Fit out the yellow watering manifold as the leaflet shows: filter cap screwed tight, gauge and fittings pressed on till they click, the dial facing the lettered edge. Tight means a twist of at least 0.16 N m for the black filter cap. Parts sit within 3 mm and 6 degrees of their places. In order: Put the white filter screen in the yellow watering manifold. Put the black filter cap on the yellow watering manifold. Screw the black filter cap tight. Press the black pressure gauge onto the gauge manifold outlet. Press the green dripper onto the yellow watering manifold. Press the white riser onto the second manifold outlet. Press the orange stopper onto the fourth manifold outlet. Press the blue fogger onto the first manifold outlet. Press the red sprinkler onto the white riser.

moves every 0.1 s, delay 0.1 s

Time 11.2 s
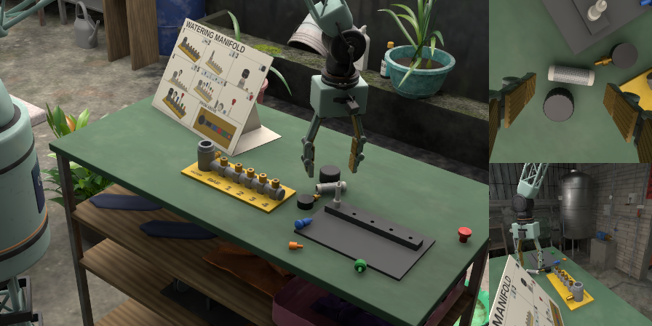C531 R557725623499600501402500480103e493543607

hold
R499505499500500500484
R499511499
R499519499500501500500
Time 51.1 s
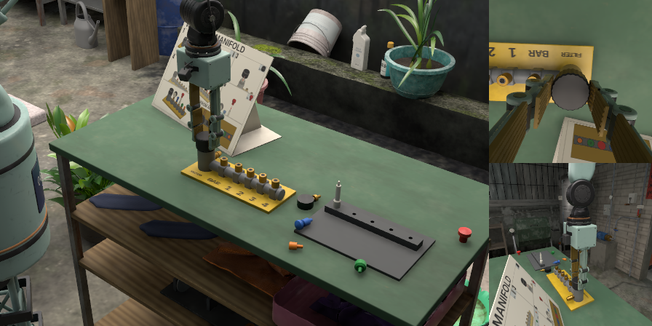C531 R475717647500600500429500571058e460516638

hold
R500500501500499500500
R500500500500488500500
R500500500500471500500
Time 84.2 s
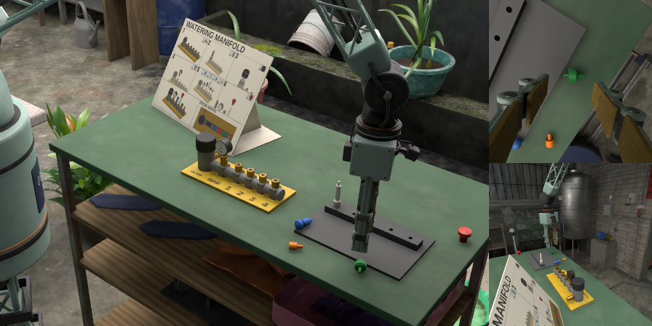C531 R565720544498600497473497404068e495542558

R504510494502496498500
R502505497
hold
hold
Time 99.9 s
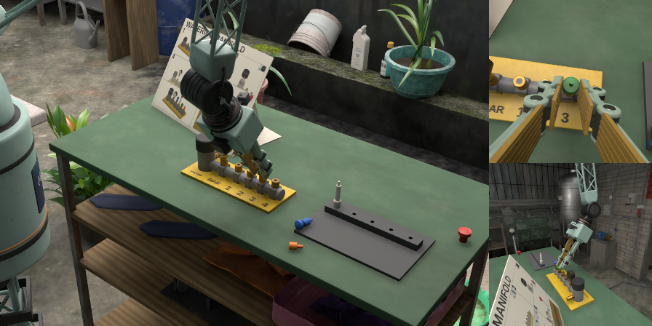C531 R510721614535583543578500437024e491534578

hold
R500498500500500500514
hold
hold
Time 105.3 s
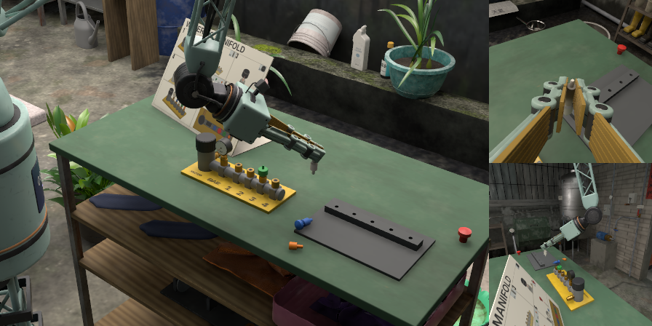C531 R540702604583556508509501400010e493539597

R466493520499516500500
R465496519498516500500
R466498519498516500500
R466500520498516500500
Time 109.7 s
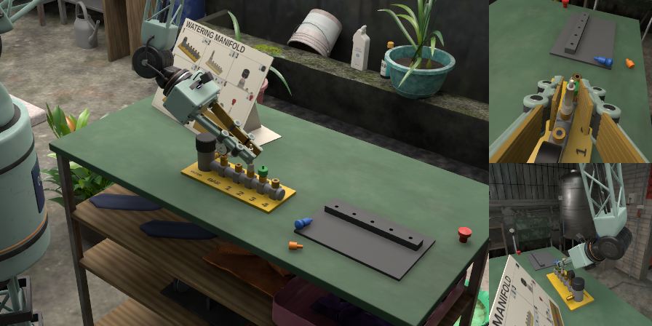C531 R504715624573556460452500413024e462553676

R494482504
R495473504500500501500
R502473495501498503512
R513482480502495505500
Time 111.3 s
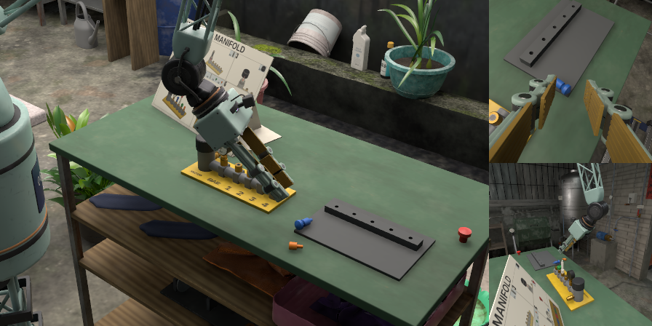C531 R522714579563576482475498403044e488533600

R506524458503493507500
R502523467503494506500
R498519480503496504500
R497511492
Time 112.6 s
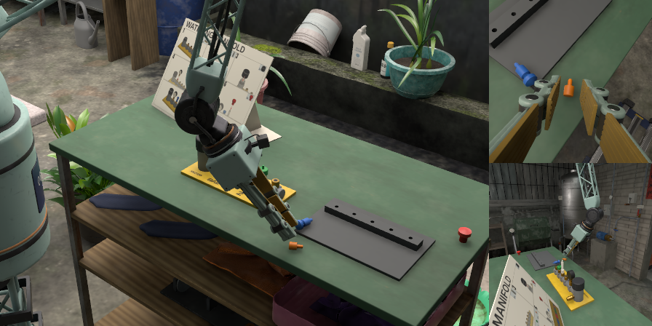C531 R525728562557582491484501401032e496542568

R506519500
R504513499
R502508500
R502504500
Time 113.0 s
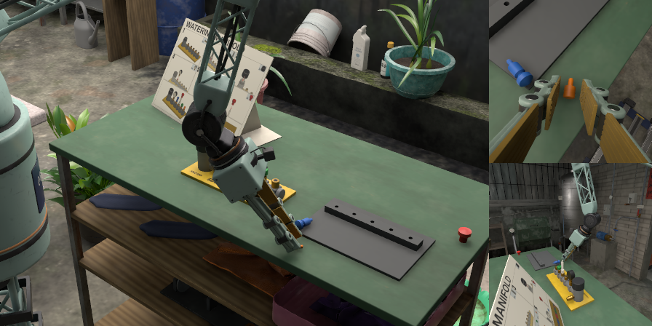C531 R527736562556582491484500401032e500550568

hold
hold
R500499500500500500468
R500500500
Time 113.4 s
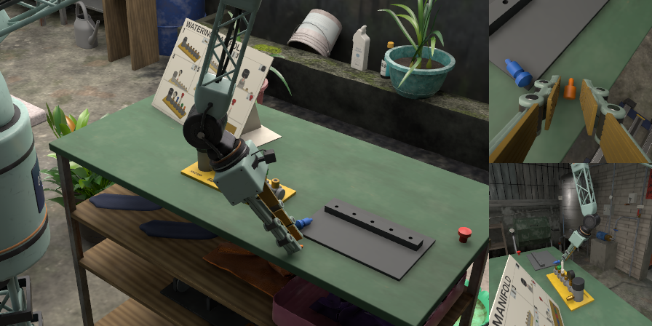C531 R527737562556582491484500401032e500551569

hold
hold
hold
hold
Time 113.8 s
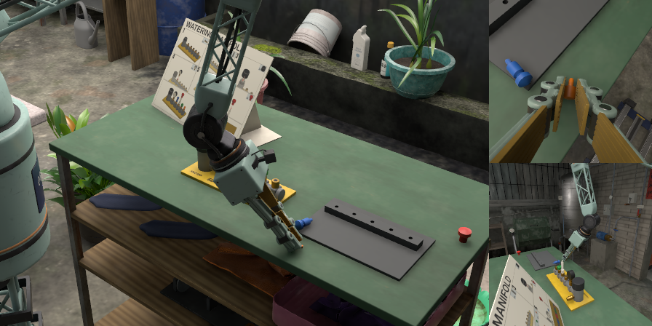C531 R527737562556582491484500401016e500551568

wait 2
R500492500500501500500
R500485501500502501500
R498481506499507506500
R497484511499511511500
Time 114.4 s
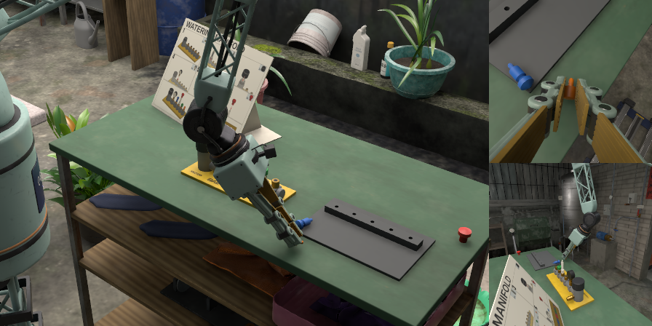C531 R527733562555583490482500402016e499547569

R496486515501515514500
R496487516503516514500
R496488518506516512500
R496490520508515511500
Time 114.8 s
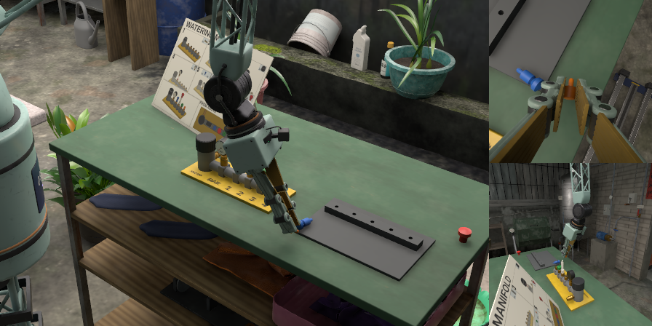C531 R526728567541590483466498406016e491534581

R496490519510515510500
R497492518511514509500
R497492518512514508500
R497493518513514507500
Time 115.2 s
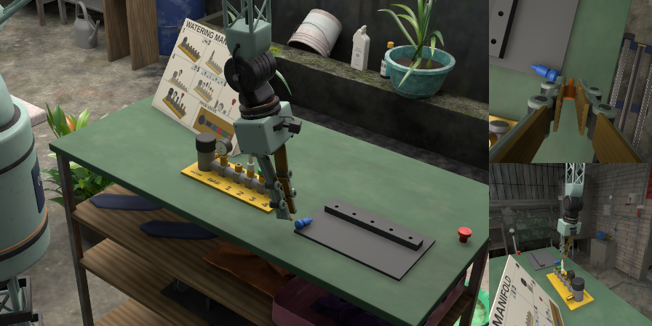C531 R524723575523597488444503417016e485526584

R498493518514513507500
R498493517515513507500
R499493516515513507500
R500493515516512507500
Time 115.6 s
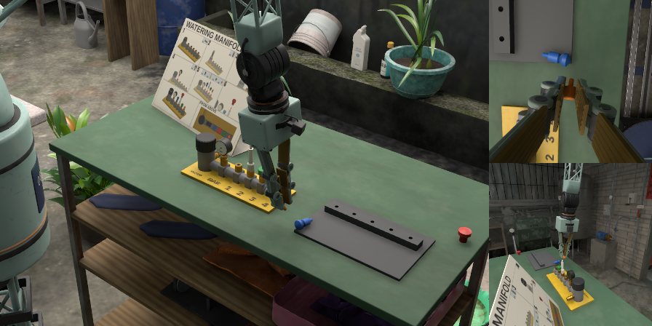C531 R522721582513599502428511431016e483523581

R498494515516512507500
R500494514516512506500
R499496514516512505500
R499496513517513505500
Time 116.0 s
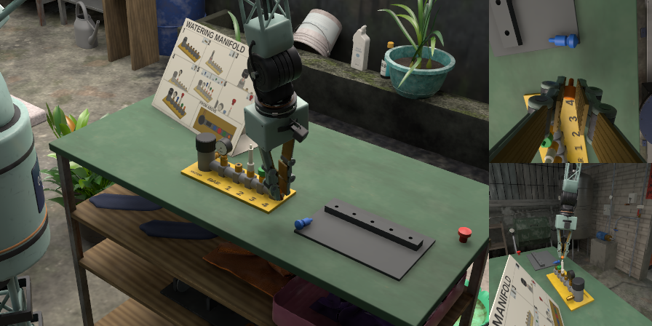C531 R522719588507598517417515446016e483522574

R498497513517513505500
R497497512517512505500
R497498512517512505500
R498498511517512505500
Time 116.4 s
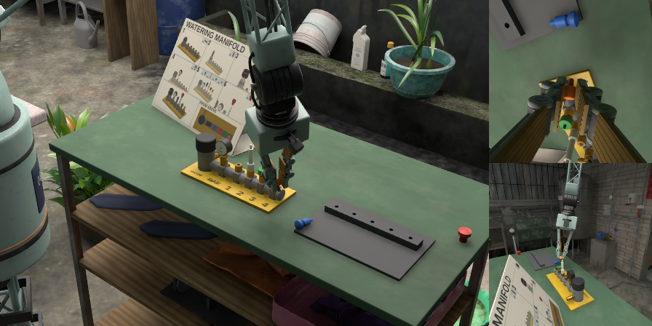C531 R521717594505592538407519468016e484525566

R498499511516513504500
R498500510516513504500
R497499509516513504500
R498500508517513504500
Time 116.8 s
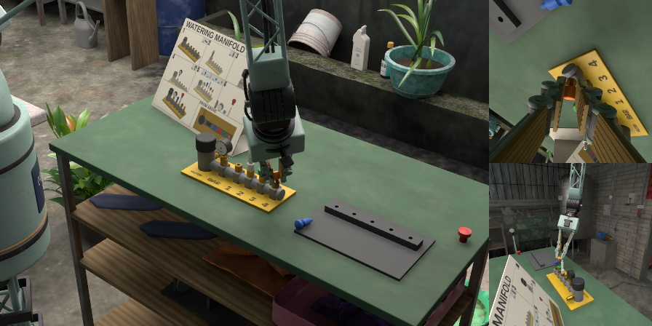C531 R520716598508584553403518486016e487530557

R498500509517513504500
R498501508516513504500
R498501507516513504500
R498502506516513503500
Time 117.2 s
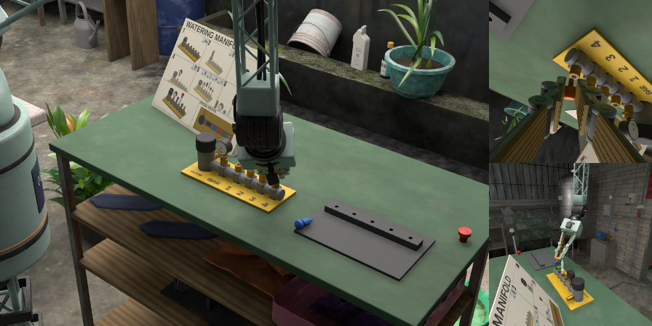C531 R520716602515571569401511510016e491538548

R498503506515513503500
R498503506514512503500
R498504504510510503500
R498505502507506502500
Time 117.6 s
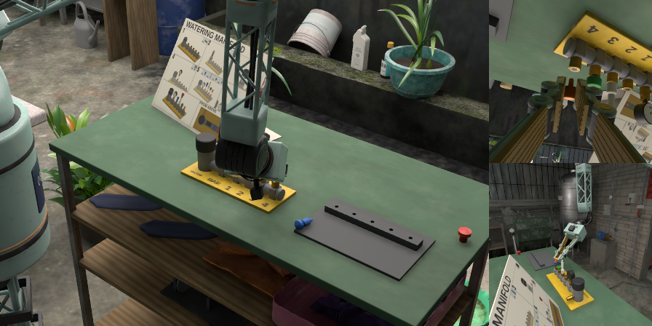C531 R519717605524559577404504527016e495549541

R499504502
hold
R500500500500500500500
hold
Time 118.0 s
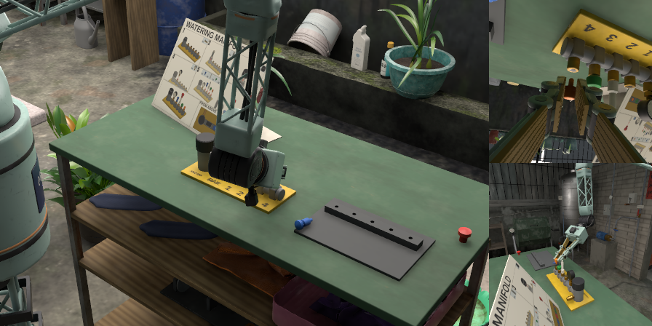C531 R519718605527555579405500532016e497554538

R500501500
R499503501
R500506501
R500508501
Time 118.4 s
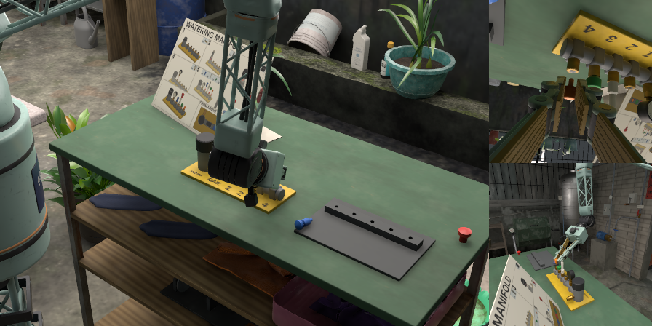C531 R519719606527555579405500532016e497554538

R500508500
R500507500
R500506500
R500506500
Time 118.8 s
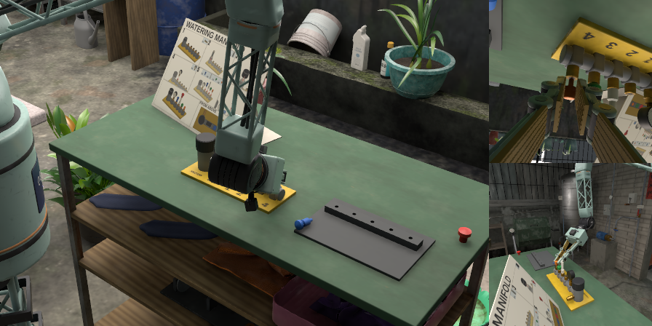C531 R519722606527554579405500532016e499558538

R499506500
R500507500
R500507500
R500506501
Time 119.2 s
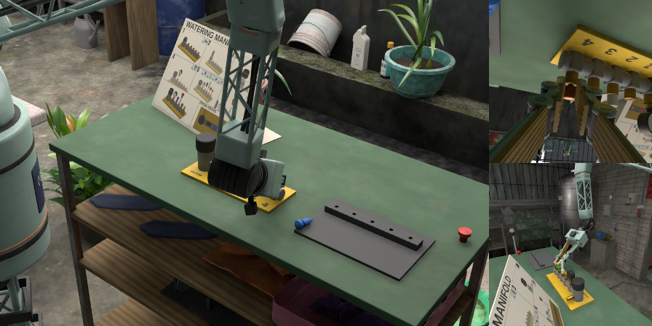C531 R519725606527555579405501532016e500560537

R501506502
R501507502
R501508502
hold
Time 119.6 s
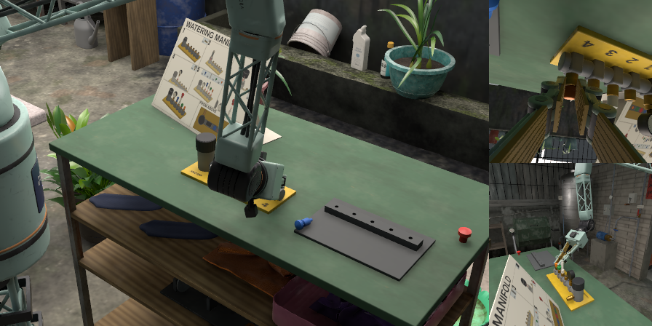C531 R519725606528553580405501532016e500562537

hold
R500504501
R500501500
R500499500
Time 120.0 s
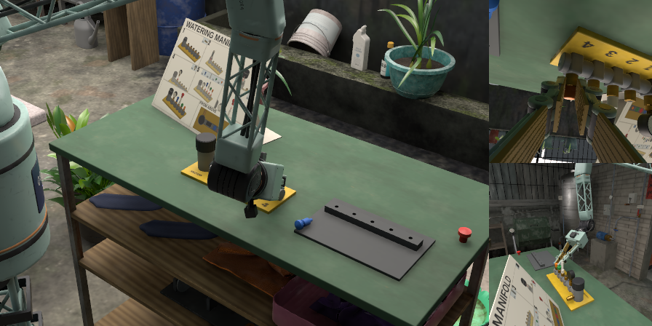C531 R519725606528553580405501532016e500562537

R500498500
hold
hold
R500498500500500499510
R500498500500500499506
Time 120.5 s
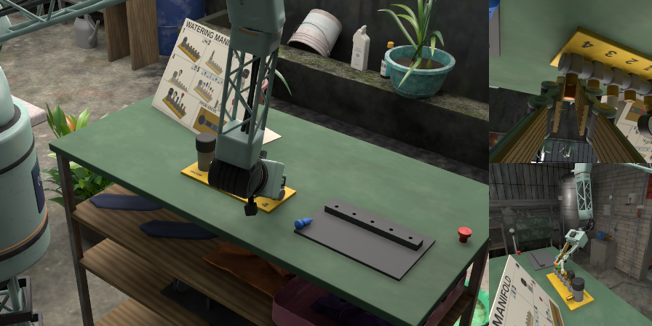C531 R519725606527555579405500532016e500561538

hold
hold
R499497499
R498492496
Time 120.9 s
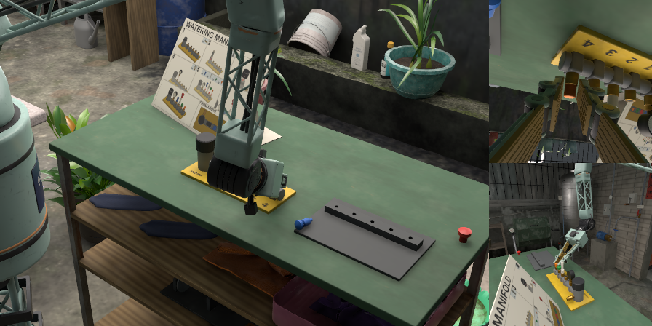C531 R519725606528555579405501532022e500560538

R498486489500503500500
R500483480500508501500
R502486469500513501525
R506493460500517501500
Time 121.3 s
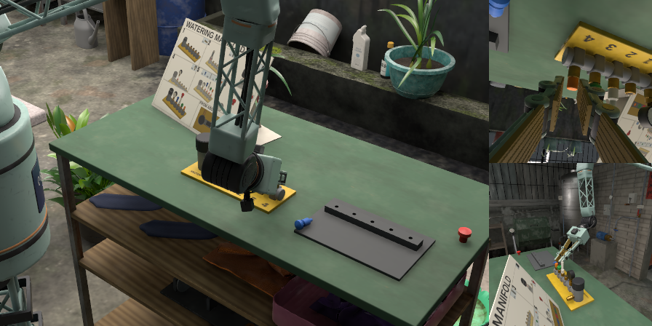C531 R518720601532555577407501537022e497555534

R508501454500519501527
R510507452499519501500
R510510456499519501500
R511512463499518501500
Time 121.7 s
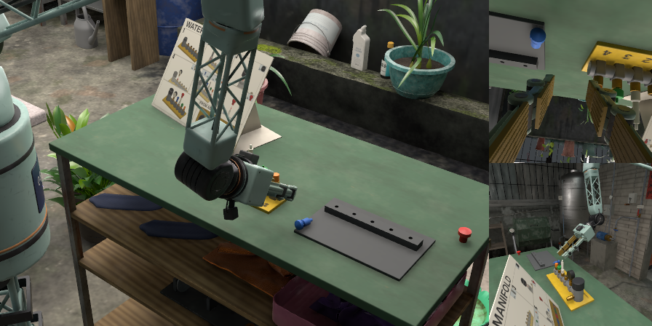C531 R521719583549556567419500559050e492554522

R509512474499515500500
R507511485498511500500
R504509494498507500500
R503504499
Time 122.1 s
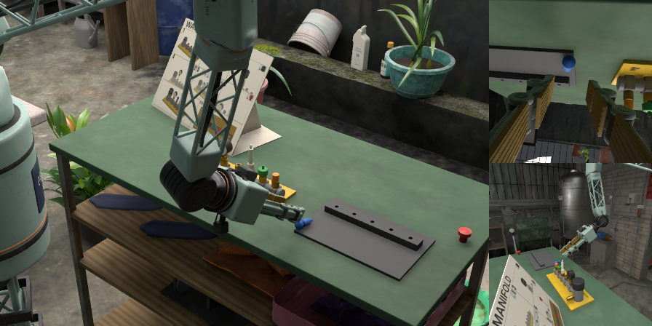C531 R525723571561557555433499574050e492559516

hold
hold
hold
hold
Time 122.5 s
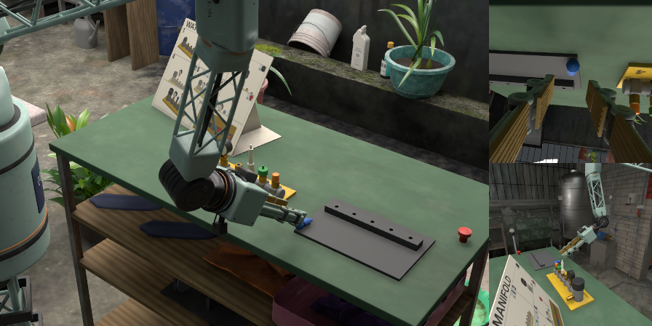C531 R525724571563557553435500576050e493560518

R502504502500500500488
R504509504
R507516507
R509519507
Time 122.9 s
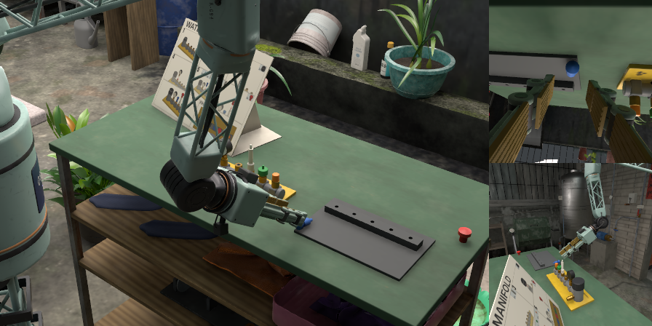C531 R526726572562557553435500576050e494561519

R509519507
R507515506
R504510504
R503506502
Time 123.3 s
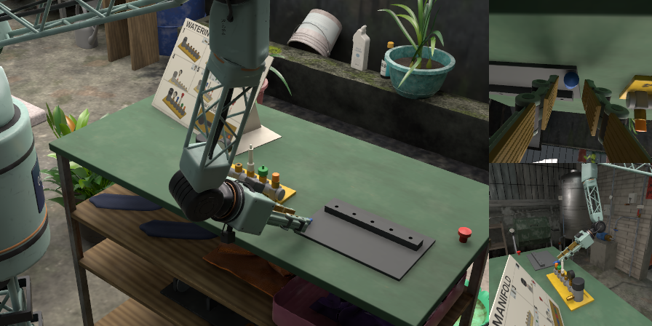C531 R530733575562557553435500576038e498569521

R501503501
hold
hold
R500500500500500501462
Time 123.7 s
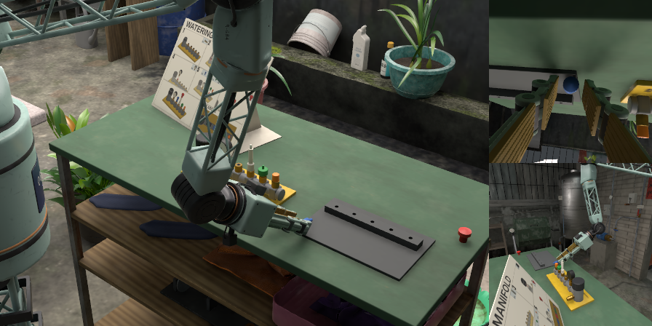C531 R530735575562557553435500576038e499571522

hold
R500500500500500500500
hold
hold
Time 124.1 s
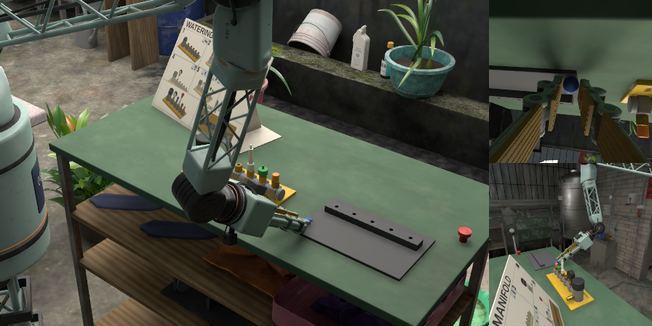C531 R530735575562558553435500576023e499570523

hold
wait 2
R500492500
R500481501
R498465503499500499500
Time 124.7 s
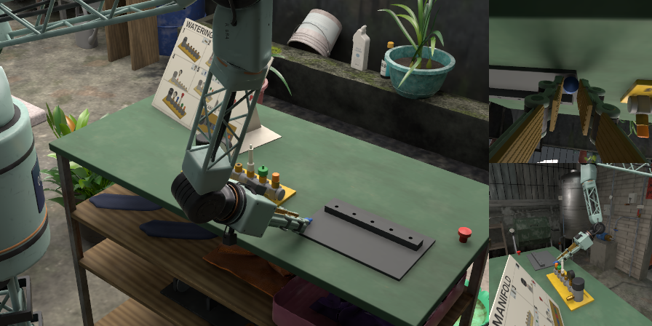C531 R530734575562557553435500576022e499570523

R496453507498498498500
R492448514497495499500
R488451519495491501500
R487460521492487502500
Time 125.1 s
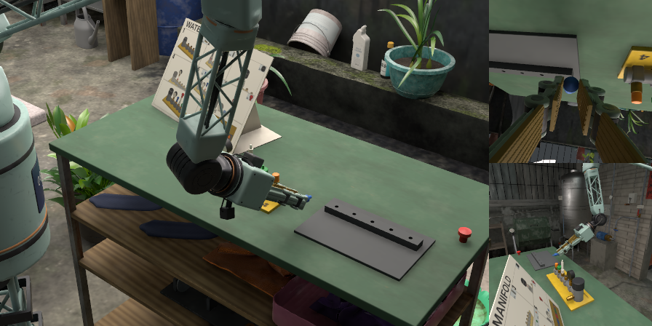C531 R528717578562558553434503575022e492551528

R487468520490484503500
R488476519488484504500
R488480519487484505500
R488482519487485504500
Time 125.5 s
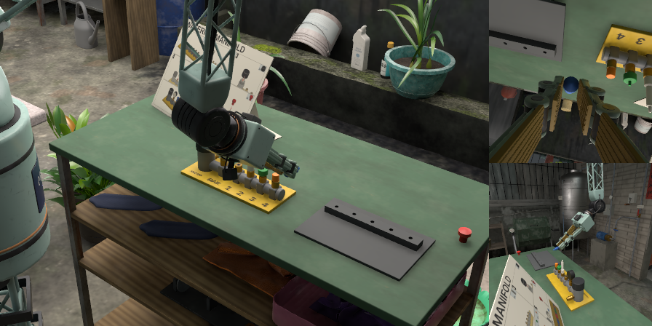C531 R523703586550567555421511560022e482528540

R489485519486486504500
R488487519486486503500
R487488520486486502500
R487489520485486502500
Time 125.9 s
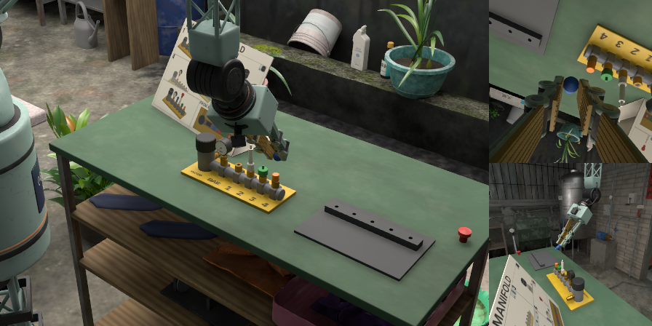C531 R518696594536579550410516540022e472512555

R488491520485486502500
R488492520485486501500
R488493519485486501500
R488495519485486500500
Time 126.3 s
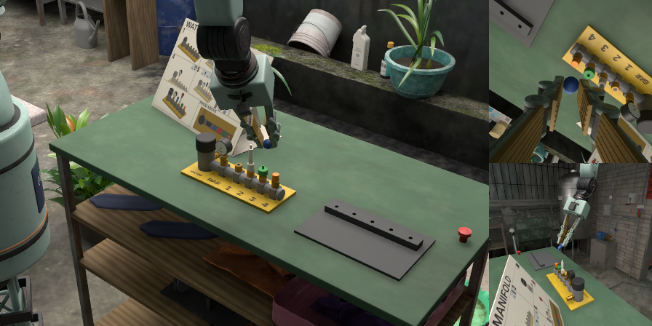C531 R513692601527587540404521521022e464502571

R488496519485487500500
R488498519485487500500
R488498519485487499500
R489500518485487499500
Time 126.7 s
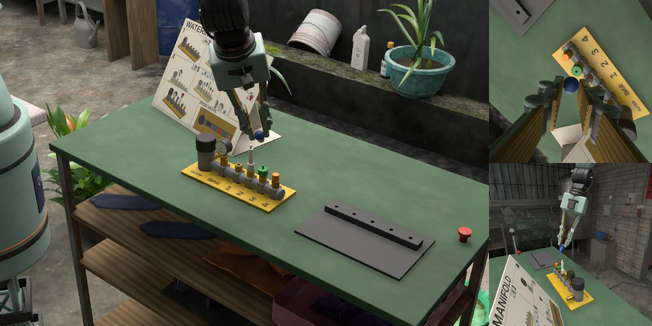C531 R508690610521595524403523494022e457497586

R489501518486487499500
R489502517486487498500
R489504517485487498500
R489505515485487497500
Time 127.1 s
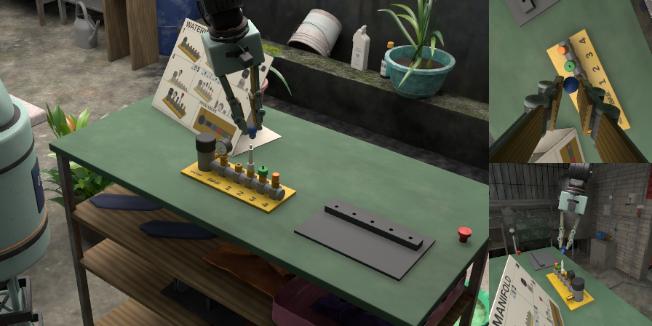C531 R504690617520598509407522471022e452495601

R491504515485487497500
R490507514486487497500
R490508514485487497500
R493508514486487496500
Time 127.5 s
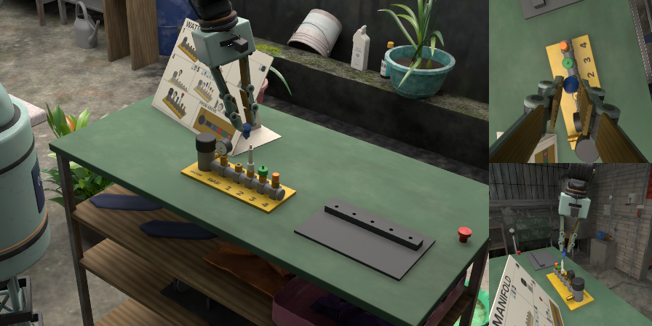C531 R499692623524597492415517450022e449497616

R492510512485487496500
R493512512486487495500
R493516511486487496500
R494524511488489497500
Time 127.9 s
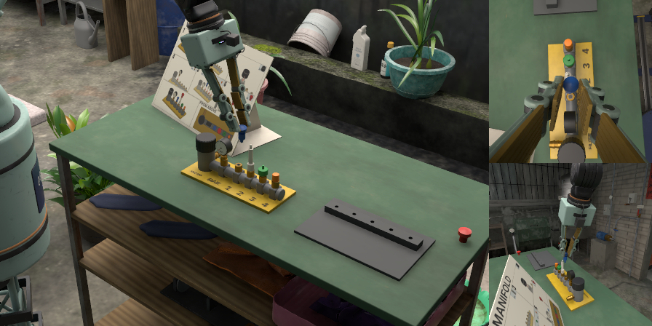C531 R496696628532592479427510432022e448503633

R494531510489491499500
R497530507493495501500
R499522503497498501500
R500511500
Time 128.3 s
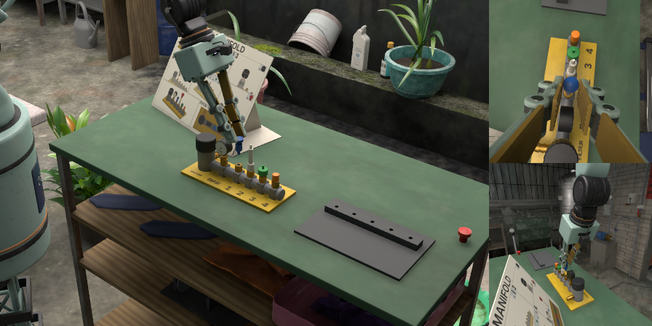C531 R494707632537587469437500423022e452516650

hold
hold
hold
R500504499
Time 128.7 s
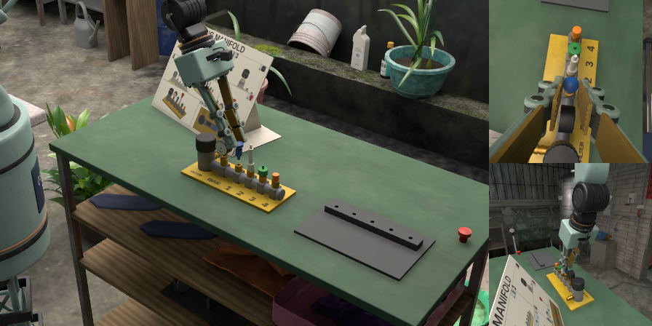C531 R494710632537588469437499422022e454518651

R499506499
R500508500
R499507500
R500507500
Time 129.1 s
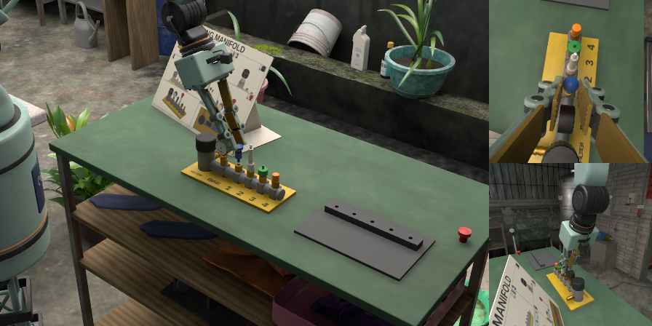C531 R494712632537588469437499423022e455520652

R500506500
R500506500
R500507500
R500508500
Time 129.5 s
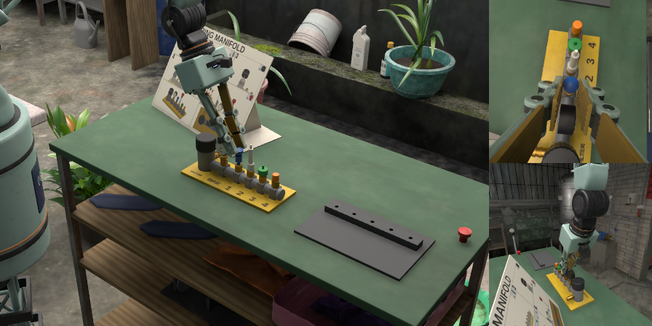C531 R494714632537588469437500423022e457522653

R500507500
R501506499
R501507499
R501509499
